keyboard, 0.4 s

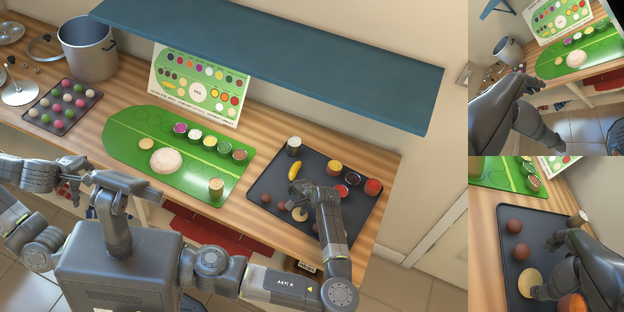R 252 1242 737, 0 100 2, -28 -2 96, 72, tips 15 3 124, 24 90 125, 7 90 126, -10 40 66, -21 39 59. L -392 982 628, 0 100 0, -11 0 -99, 96, tips 15 12 123, 21 -106 124, 4 -106 125, -13 -107 122, -28 -104 102. Base. Camera 1307, 2 80 60, 100 -3 0

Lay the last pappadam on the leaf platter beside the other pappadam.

R> d11 f3 s14 q1
